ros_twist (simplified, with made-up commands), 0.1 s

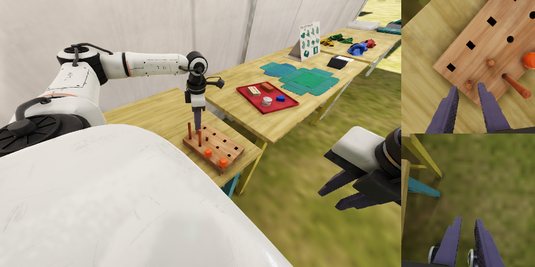R 414 -21 214, 21 -1 -98, -7 -100 0, 23. L 408 448 93, 0 0 -100, -53 -85 -1, 34. Base. Head 52 46. Camera 120 63 527, 43 55 -72, 78 -62 0

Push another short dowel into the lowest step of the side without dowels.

right_twist: {linear: {x: 0.000, y: 0.000, z: 0.000}, angular: {x: 0.00, y: 0.00, z: 0.00}}
right_gripper: {position: 0.023}
left_twist: {linear: {x: -0.005, y: -0.001, z: -0.099}, angular: {x: 0.00, y: 0.00, z: 0.00}}
left_gripper: {position: 0.034}
cmd_vel: {linear: {x: 0.000, y: 0.000}, angular: {z: 0.00}}
head: {pan: 0.00, tilt: 0.00}
